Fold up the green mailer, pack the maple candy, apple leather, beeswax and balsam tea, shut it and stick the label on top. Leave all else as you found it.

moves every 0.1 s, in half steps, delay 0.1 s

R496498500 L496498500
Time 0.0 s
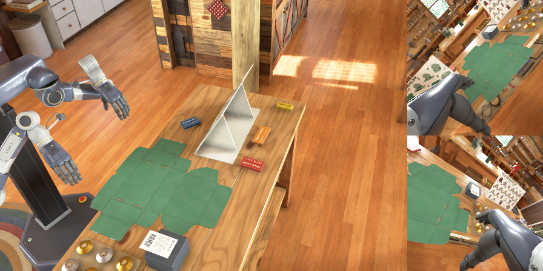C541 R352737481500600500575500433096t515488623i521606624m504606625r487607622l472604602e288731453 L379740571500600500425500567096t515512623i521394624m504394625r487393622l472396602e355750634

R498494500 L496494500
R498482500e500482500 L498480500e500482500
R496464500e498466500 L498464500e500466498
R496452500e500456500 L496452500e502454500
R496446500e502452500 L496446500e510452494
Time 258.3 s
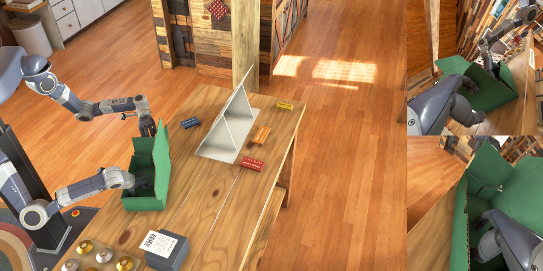C541 R409789494501600498552501585045t516515624i524576624m506574625r490541564l479540558e327753446 L416771546522573435495568574048t515485624i524423625m506422625r490460566l479461559e335761610

L505496448500522506500
L505502452504520504500i500498501
L505510452508518504500i500493502e548474495
L503518458514512502500i500489502e536480497
L501526468518506500500i500491501e520488498
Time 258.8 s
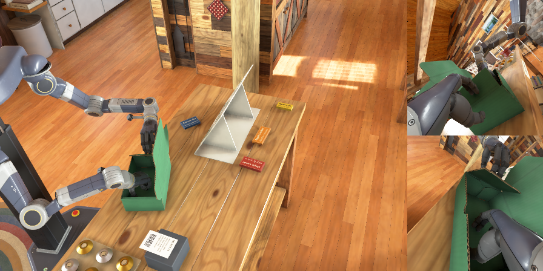C541 R409789494501600498552501585045t516514624i524576624m506574625r490541564l479540558e327753446 L417770534506575434506565575047t515485624i523425625m506422625r490460566l479461559e348754609

L500524482522500498500i501495500
L502520494526498499500i501499500
Li500503500
L502506498506498500500
hold
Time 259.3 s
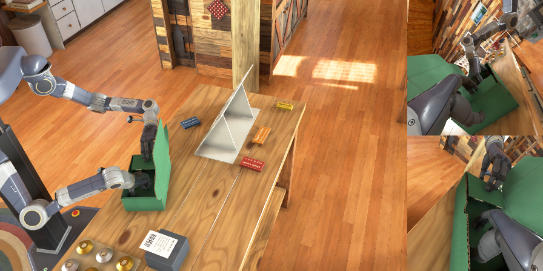C541 R409789494501600498552501585045t516515624i524576624m506574625r490541564l479540558e327753446 L416775531506585447507552585050t515485624i524419626m506421625r490460566l479461559e349753610

Li500503499
hold
Lm500501500
L502504498502500500500t500496500i500501500m500500501
L502504498512500500500t500495500i500500501
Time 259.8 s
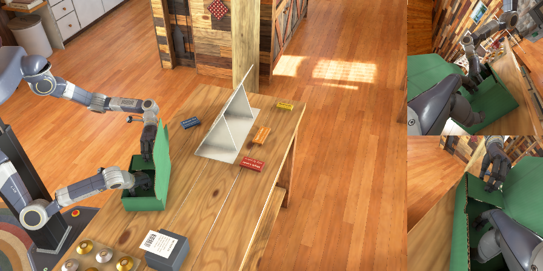C541 R409789494501600498552501585045t516515624i524576624m506574625r490541564l479540558e327753446 L416775531507585448506552585049t515485624i524421625m506421625r490460566l479461559e349753610

L500504496522498500500
L500508496528496499500t500496500m500500499
L502510496534496499500t500497500m500500499
L502512494542498499500t499500500m500501499e540458511
L500514492548498501500t500495499i500505499m500505499r500500499l500500499
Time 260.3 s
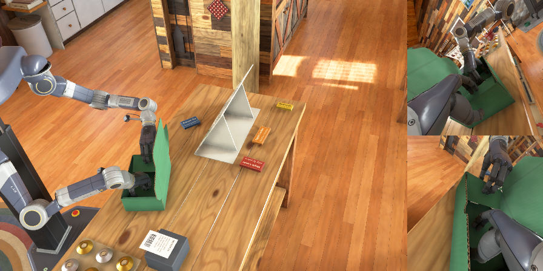C541 R409789494501600498552501585045t516515624i524576624m506574625r490541564l479540558e327753446 L416776532508595470504529595043t515479624i524420626m506420625r490460566l479461559e355746613

L500514494546496499500r500500498
L500512494538496499500r500500497l500500498
L500514496536496499500
L502514496536498501500t500497500i500503500m500503500
Rl500500499 L502514496534498501500
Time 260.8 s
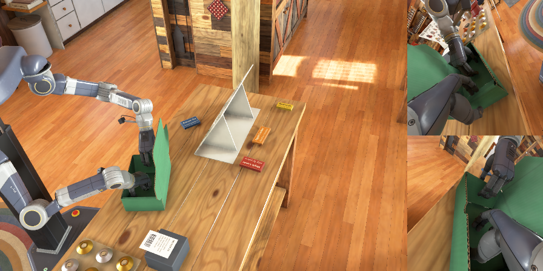C541 R409789494501600498552501585045t516515624i524576624m506574625r490541564l479540558e327753446 L416779532509599508501492600035t515474623i524424625m506424624r490460564l479461558e366735609

Rr500500499 L500514498534496499500i500503500l500499500
L500514498534496499500t500498500i500503500m500503501
Rt499504500 L502512496532498499500t500498500e531466465
L502508498520500500500i500503500m500503500l500500499
L502506502508500500500r500499499
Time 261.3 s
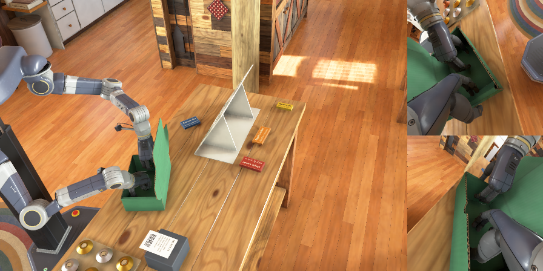C541 R409789494501600498552501585045t516515624i524577625m506575625r490541563l479540557e327753446 L415781531509592537499463593029t516471623i524428625m506426625r490460563l479460557e374728601

Ri500499501 Lt499506501m500503500r500500502l500500502
Rm500501500 Lt499507501m500504501l500500502
L502506506t500500501i500499501m500500501r500500503l500501503
L502506508i500499500m500499500
Rt499504500r500500499 L502508510t500495500i500499500
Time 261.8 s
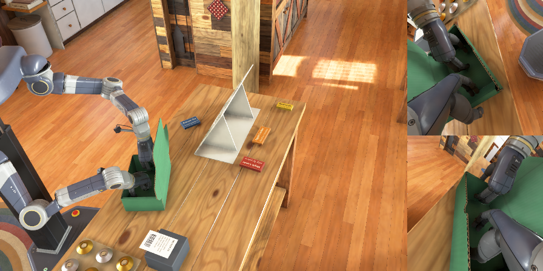C541 R409789494501600499552501585045t516516624i524577625m506575625r490541563l479540557e327753446 L415781532509592538499462592032t515474625i524427626m506426626r490460566l478461559e374727602

Rt499505500l500500499 Lt500495500
Ri499498501r500500498 Lt500496500m500500501
Rl500500499 Lt500496500i499500500m500500501
Rr500501499 Lt500501500
Lt500494498i500504499m500505498r500500499l501500499
Lr500500498l501499498
Li500504500m500505499
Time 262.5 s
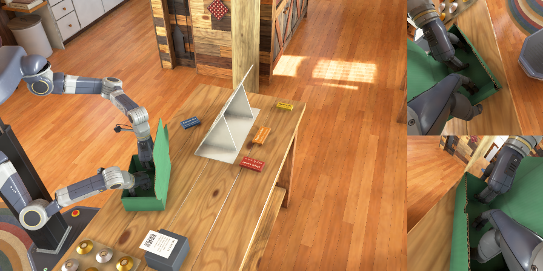C541 R409789494501600499552501585046t516515624i524577625m506576625r490541561l478540556e327753446 L415781532509592538498462592027t515467624i524426625m506423625r490459566l479461560e374728602

Lr500500498l500500498
Lt500495501i497507501m498507500l500500499
Lt501486499i499508501m497509502
L504506506i499508501m495509502
Li500508501m495510501
Lm497514499
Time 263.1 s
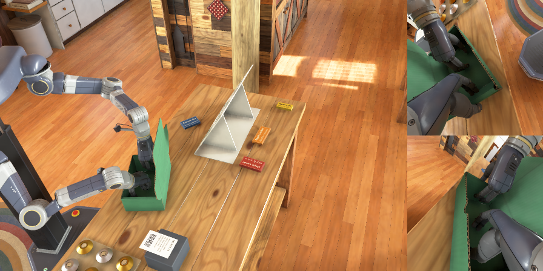C541 R409789494501600499552501585046t516515624i523577625m506576625r490541561l478540556e327753446 L415780532509592537499463593027t514466626i523425627m502422629r490459563l479461557e374728602

Lt502487497i500511500m499515498
hold
hold
hold
hold
Rt499504500r500500501 L504508508
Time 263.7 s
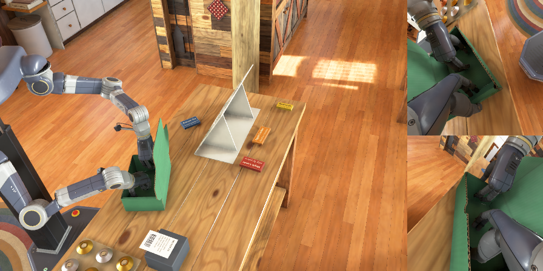C541 R409789494501600499552501585046t516515624i523577625m506576625r490541561l478540556e327753446 L415780532509593536499464593027t514466626i523426629m499424630r490459563l479461557e374728603

L506506510
L506502510
L506500512
L504498510
L504496508
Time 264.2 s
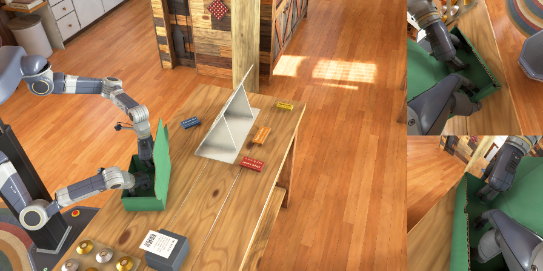C541 R409789494500600499552501585046t516515624i524576625m506576625r490541562l478540556e327753446 L415780533509593537499463593021t515462625i523426629m499425630r490459563l479461557e373728603

Lm501512498
Li499509499m500512498
Lt500494498i499509499
hold
Li500509499m501511498
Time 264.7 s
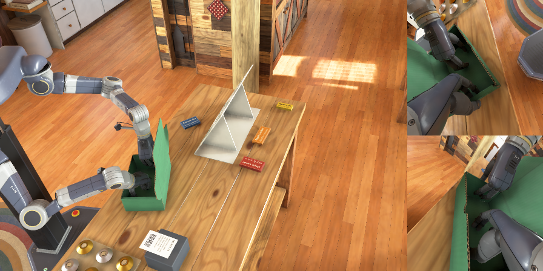C541 R409789494500600499552501585046t516515624i524576625m506576625r490541562l478540556e327753446 L415780534509592538499462592015t515459624i523429629m497428630r490459563l479461557e374727603

Lm502510499
hold
hold
L504498504494500500500t500493498i499519496m506514496r500500502l500500502
L504500504486500500500t502477490i497527492m508524489r499500500l500500501
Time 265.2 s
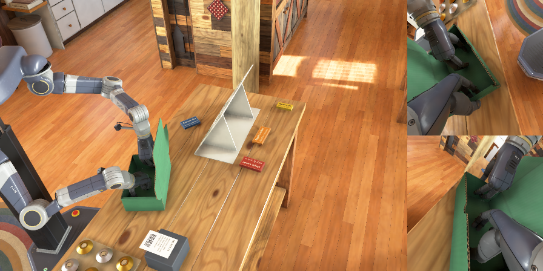C541 R409789494500600499552501585046t516515624i524576625m506576625r490541562l478540556e327753446 L415780534509593536499464593013t515459624i524432629m498430631r490460564l479461558e373728604

L502502504480500500500t505463479i495533487m507530484r500500497l500500498
Rr500500499 L502504506478502502500t506459473i494530487m503526485r500500497
L504504506476502502500t507458473m503523488r500500497
L504506508476500502500t508458472i494527488m505521489r500500497l501499498
L504506506484500502500t507460474r500499497l501499498
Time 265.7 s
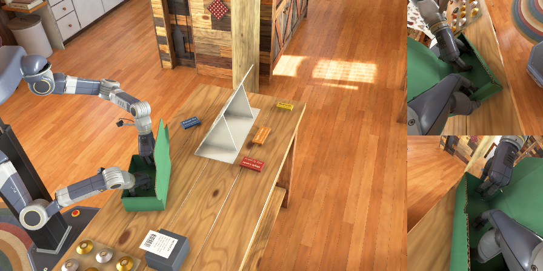C541 R409789494501600499552501585046t516515624i524576625m506576625r490541561l478540556e327753446 L415780534509598516501484599003t515457624i526439627m500438627r490459560l479460555e366735610

Ll501499498
Lr500499498l500500498
hold
L502506502496498502500t506463477i494526489m503520491r500499498l500500498
L502510502488500502500t505469483i495522491m503516493r500499498l500499498
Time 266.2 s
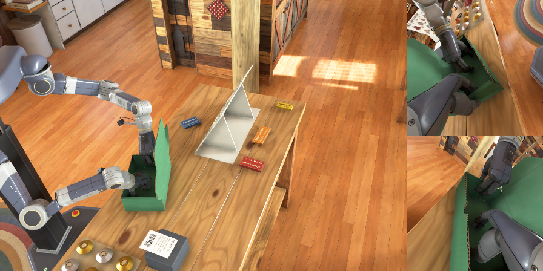C541 R409789494501600499552501585046t516515624i524576625m506576625r490541561l478540556e327753446 L416780534509599513501487599003t516456624i525439627m503437627r490457557l479459552e365736611

L502514502480502502500t505475488i496519493m502513495e476522515
L502516502480502502500t505479490i497517494m500511495l500499499
L502520500486500502500t505481491i496515495m500509496
L502524500496498504500t505482493i497513496
L502530500506498504500t500484494i497513495m501510495
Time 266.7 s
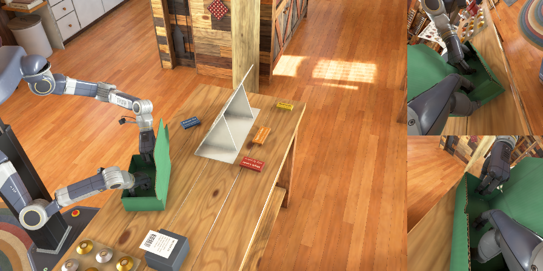C541 R409789494501600499552501585046t515515624i523576625m506576625r490541561l478540556e327753446 L416781534510599501502499600004t517460624i525441627m505440626r490456556l478458551e362739613

L502534500510498504500t500484495i497512496m501509496
L500538502512498504500t500484494m500508496
L500542502514498504500t500484494m499507497
Rt500504500i500499500 L500544504516498504500i498510497m499506498
L502546506512498504500t501484495i498509497m500505498
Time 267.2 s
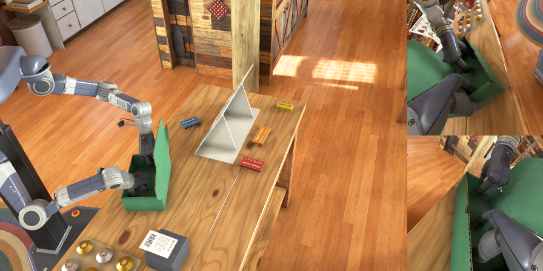C541 R408789494501600499552501585045t515516624i523577625m506576625r490541561l478540556e327753446 L416782533511599512501488599004t515463625i524444626m506443624r490457554l478458550e365737610

Rr500500501 L502546508508498506500r499500502
L502544510
Rt500504500i500497501m500499500
Rr500500499
Rl501500499 Lt502482494
Lt502479493i499508497m500504499r500500504l500500501
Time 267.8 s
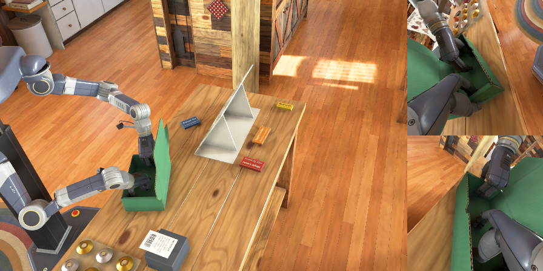C541 R408789494501600498552501585045t515517624i523578625m506575625r490541561l478540556e327753446 L416783532512598515501485599005t514465626i523445626m506444624r490457552l478458550e366736609

R498534498t500503500 L502532512t504470487i498512494m499508496
R498526498m500501500 L502526512t505464483i497515493m499511495
R496520498t500502500r500500501l500500501 L502520512500500508500t505464483m499511494
R494514500494502504500t500501500i500498500 L504514512l501500500
R492514504494506504500r500500502l500500502 L504514514500504506500
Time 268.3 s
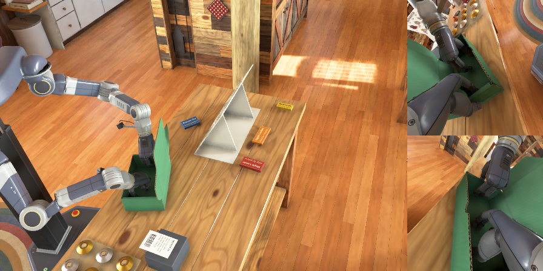C541 R408789494500600498553501585043t515519624i523578625m506576625r490541562l479540556e327754446 L416783532511598516502484599004t515463625i525445625m506444624r490457553l477458551e366736610

R488514508496508502500t500498500i501499500m500501500r500500502 L506514516500508506500
R486514510496510502500i501499501m500501501l500500502 L508514518498510506500
R486514510494508504500i501498501r500500502l500500502 L508514516498508504500
R490514506496504504500t500498500i501497501
Rr500500502
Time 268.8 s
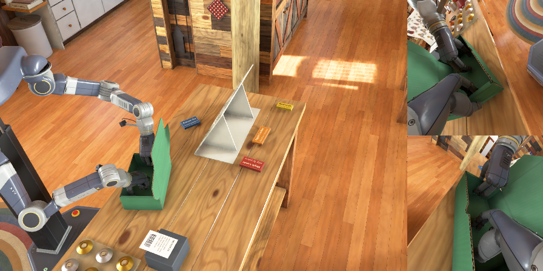C541 R406788496500600498559501581046t515517624i523579625m506577625r490541565l478540559e324756447 L416783534512598515509484598003t515463625i525445626m506445624r490457553l478458551e366736609

Ri501496500r500499501l500499501
R500500502500500500500 L502500502500500500500
Ri501495500
R500500500 L500502500
Ri500500501
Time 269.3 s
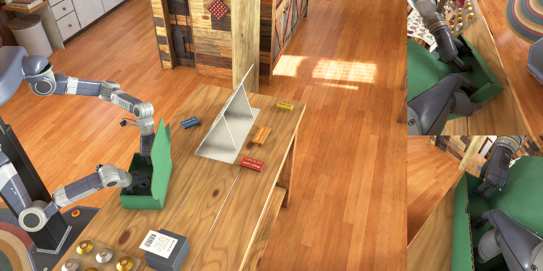C541 R407788496501600499560501580045t515516624i524575626m506577626r490540566l478539560e324756447 L417783534513598515509484598004t515463625i525445625m506445624r490457554l478458551e366735610

Ri500501500
R498502500
R494506500498500502500i499501499 L498506502496500506500
R492510500498502504500 L498508502494502508500
R490510504500506504500 L500508504496506506500
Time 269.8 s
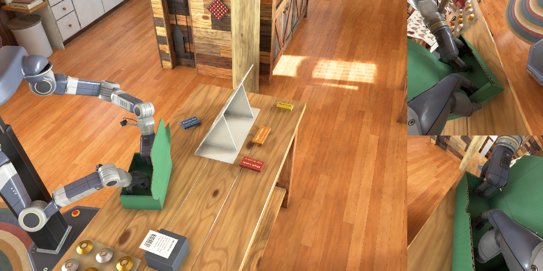C541 R406788496500600498560502580046t515516624i523577625m506578625r490540566l478539560e324756447 L417783534511598513510486598004t515464626i525445625m506445623r490457554l478458551e366736609

R488510506500508502500 L502510506498508504500
R490514506498506502500m501500500 L504510506498506504500
R492518506
R494524504498500504500m501500500 Lt502464483i495516493m499510495r500500501
R494530502i501500501
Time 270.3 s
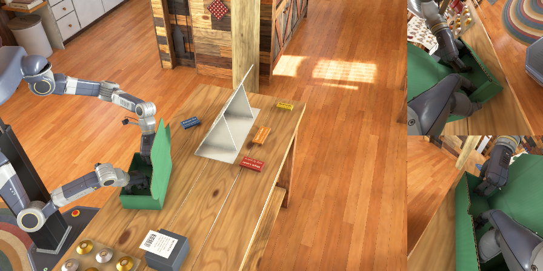C541 R405789496501600499564501577046t515516624i523577625m506577625r490540566l478539560e322757448 L417783534512599512515486598004t515463625i525445626m506445623r490457554l478458551e367735609

Ri502500501
Rt500501501
hold
Ri502501502m500501501
Ri502501501 L504508506494498504500t501476491i498511496m500507497
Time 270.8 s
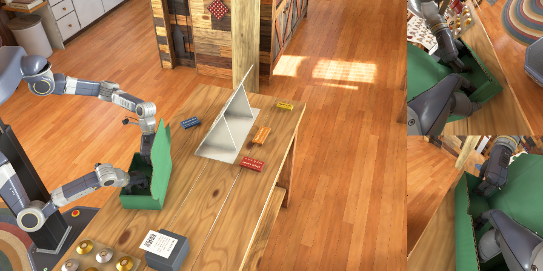C541 R405789496500600499564501577046t515516625i523576625m507577625r490540566l478539560e322757448 L417783534511599512515486598004t515463625i524445626m505445624r490457554l478458551e367735608

L502506508480490506500t500494498i499503499m500502499
Rt499502500i502502501 L500502512472486505500t500501500i500499500m500499500r500500501
L500498514480490506500t500501499i500496500m500497500r500500499
Ri502502501 L502492512t501501499i500495500m500495500r500500499
L502488508t501505499i500494500m500494500r500501500l500500501
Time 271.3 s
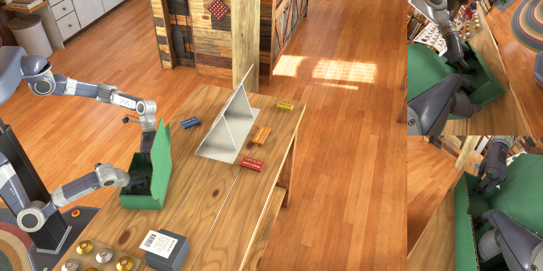C541 R405789496500600499564500577046t516516625i524576626m507577625r490540566l478539560e322757448 L417781535508600500510499599010t515467625i524442625m505442624r490456555l478458551e362739611

Ri502503501 L502480504t500512500i501487500m500484501r500504504l501502504
L502468500t500509500i500487500m501483501r500504505l500501503
Rm499501501 L502450500498496500500i500492500m501490501r500501504l501502505e512478510
Rt498503499i502505500 L502416506498490502500t500501499i499499500m501501500r500500503l500500503e516464518
Rm499501500 L504394512496480506500m500505500r500500502l500500503e514462520
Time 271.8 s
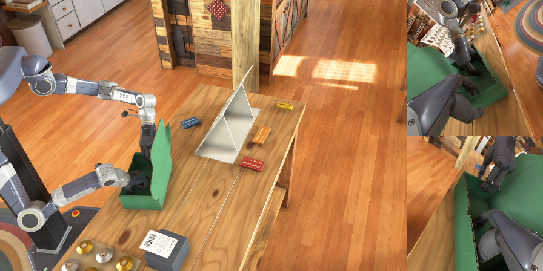C541 R406789497500600499564500577046t516515625i524575625m506577625r490540566l478539560e322757448 L417769536507600499506501600034t515477625i524429625m506426625r490459561l478460556e364735614

Rt498504499 L506404516492460512500m500504500r500500502l500500502e502472524
L506424518490446516500r500500502e491484528
Ri501505501m500501501 L508434520488440516500r500500502l501500501e487490528
L510438518488440516500r500500502l501500501
Rt498504500 L512440518488440516500r500500502
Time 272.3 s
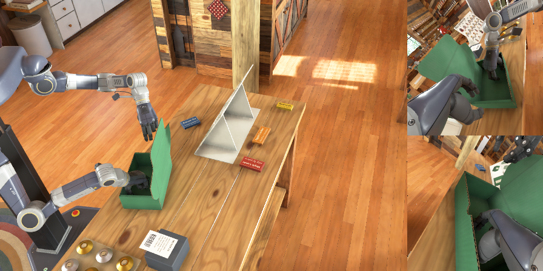C541 R405789497501600499564501577046t515515624i524577625m506578625r490540566l478539560e322757448 L418747541497599490458508590032t515477624i523430625m506430625r490459564l478460558e363730621

Rt498505500 L514442516486440514500r500500502
L520442514484440510500l500501501
L524442512484440508500e498482516
Ri502505501m501500501 L528444513482440506500
Ri502505502 L534446509482440504500
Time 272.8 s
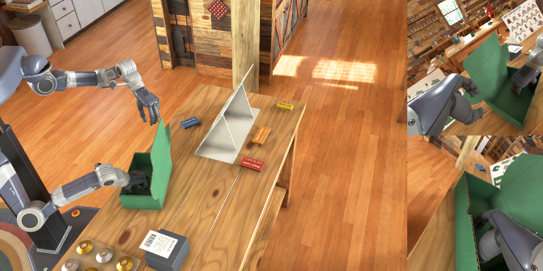C541 R405789496500600499564501577046t515516624i524577625m506578625r490540566l478539560e322757448 L424730545500596473415514551032t515477624i523430625m506430625r490460566l478461560e362726625

L550452501482438504500
Rm501500501 L562460495486444504500
Rt500503500i501507501 L564476491490458504500e533472473
Rt500502500 L554490483496472500500e529476473
L527498469502486498500e525482473
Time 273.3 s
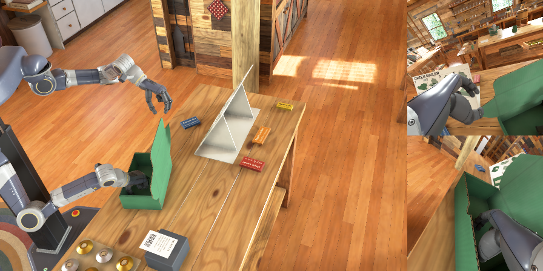C541 R405789496501600500564500577043t514518624i524576626m507577626r490540566l478539560e322757448 L440721543512593464402516508032t515477624i523430625m506430625r490460566l478461560e369719619

L501500454508496498500e527478469
Rt501501501m500501501 L491500442516500498500
Ri501508501 L491498434520500496500
Rt501500501 L491496434518500496500
Rt501499500 L493494446514500498500
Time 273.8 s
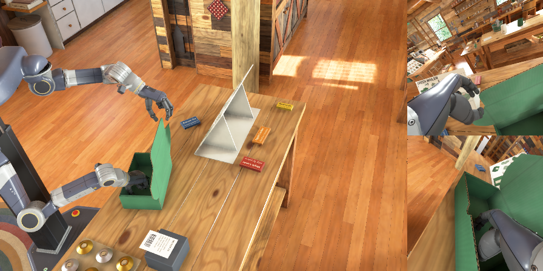C541 R405788496501600499564500577043t514519625i524576626m507577626r490540566l478539560e322758448 L439721528514596477402517508032t515477624i523430625m506430625r490460566l478461560e378711607

R492532504 L497496472
Rt502498500i500508500
Rt502498500 L500500502
Rt502497500m500501500
Rm500501500
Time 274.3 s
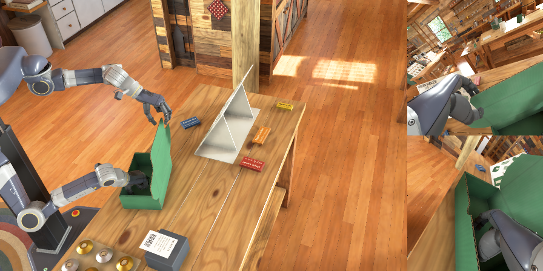C541 R405789497501600499564500577043t514518624i524576625m506577625r490540566l478539560e322758448 L438720524515597480402517509032t515477624i523430625m506430625r490460566l478461560e380709603

Rt503497500
Ri501509501 L498500502
hold
Rt504496501
Ri501510501 L500500500
hold
Rt504495501 Lt500499500i500502500m500501500
Rt505495501 Lt500496500i500505500m500505500
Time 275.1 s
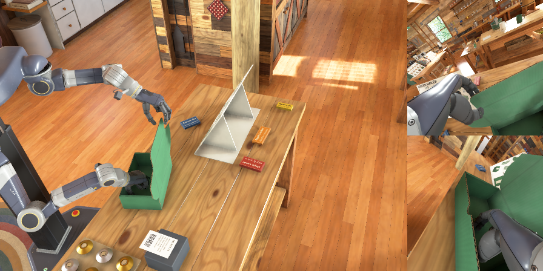C541 R405789497501600499564500577044t514518624i524576625m506577625r490540566l478539560e322758448 L438720524515597480402517509032t515477624i523430625m506430625r490460566l478461560e379710604

Rm500501501
Rt505494501 Lt500496500i500505500m500505500
Lt500496500i500505500m500505500
Ri501511501 Li500505500m500505500
Rt506493501 Lt500496500i500505500m500505500
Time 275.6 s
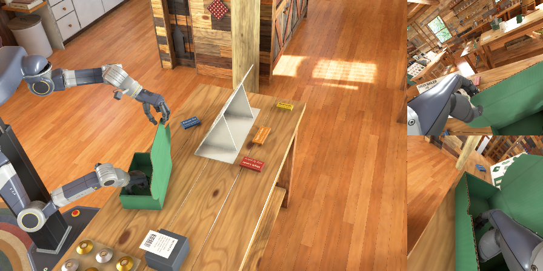C541 R405789497501600499564501577044t515518624i524576625m506577625r490540566l478539560e322757448 L438720524515597480402517509017t515471624i523438626m506438625r490460566l478461560e380710604

Lt500496500i500506500m500505500
Lt500496500i500506500m500505500
Lt500496500i500506500m500505500
Lt500496500i500506500m500505500
Ri501512501 Lt500496500m500505500
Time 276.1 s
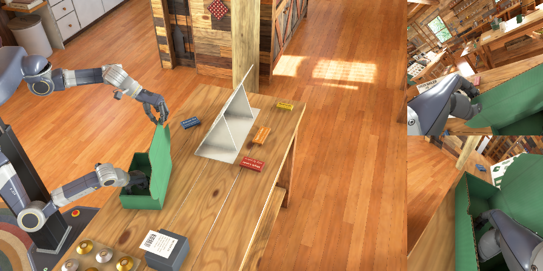C541 R405789497500600499564501577046t516516625i524576625m506577625r490540566l478539560e322757448 L438720524515597480402517509004t515465624i524446626m506446625r490460566l478461560e379710604

Rt503495500 Lt500496500
Rm501502501 L498502500498498486500t500498500i500503499m500501500e496502510
L494504500497494468500t501487496i498509497m500506497r500500499l501499499
Rt501496500 L484506502495492458500t502477490i496514494m499511493r500500497l501500497
Rt501497501 L478508504493492454500t504470485i495517492m499514491l501500497
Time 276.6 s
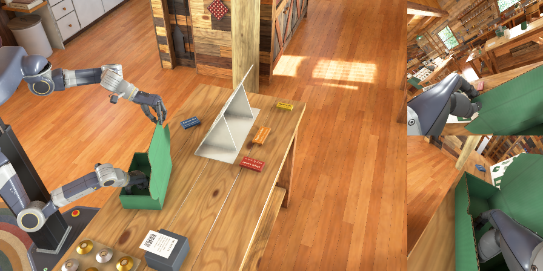C541 R405789496501600499564500577048t517515624i524577625m506578625r490540566l478539560e322757448 L437720524534592479407536505000t515462624i524449626m506449625r490459565l479461559e377713607

Rt500497501 L476510504493492452500m499513492r500500497l501500497
Rt500498501i501512501m500501501 L478514504495492454500t504470486i496517492m500514492r500500497l501500497e478546512
Rt499497500 L480520502495492460500e478544510
Rt499498500m500500501 L482528502495492464500r500500497l500500498e478546506
Rt498498500 L488538502497494472500
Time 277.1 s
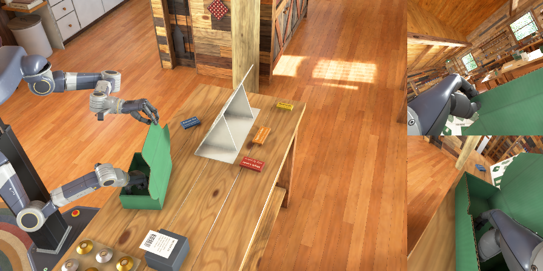C541 R405789496501600499564500577047t517515625i523577626m506578626r490540566l478539560e322757448 L431721525569569479429570496000t515461624i523450626m504448625r490460560l479461554e371726611

Ri502512501 L496544500498496480500r500499497l500499498
Rt498498500 L508552498498496484500t504473487m500517490
L518558498498496484500
Rt497498500m501499500 L526560497496496484500r499499498l500499499e484530492
Rt497499500 L532558495492494484500e488528486
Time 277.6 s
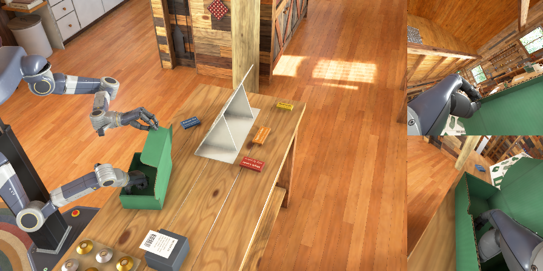C541 R405788496501600499564500577047t517515625i523577626m506578626r490540566l478539560e322758448 L433730525582553479445583491000t514462624i523451625m507447625r490459557l479460552e366735611

L534560495490494484500t505471486i496515493l500499499e490528482
Ri503512500 L538562493492496488500m498517491r500498499l500499499
Rt496499500m500499500 L540562493492498492500
Rt496499500i503511500 L540564493492498494500
L534560495494498500500
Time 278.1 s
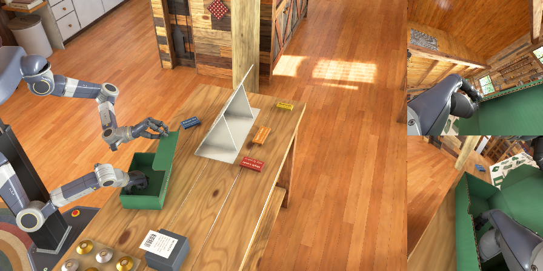C541 R405789496501600499564500577048t516515625i524579626m507578625r490540566l478539560e322758448 L442739523592534479462591482001t512461624i524449626m506442627r490457556l478458551e365740605

Rt496500500 L526552497496498504500
Ri502509500 L514540498t506472487i495518492
Rt495501500m499499500
hold
hold
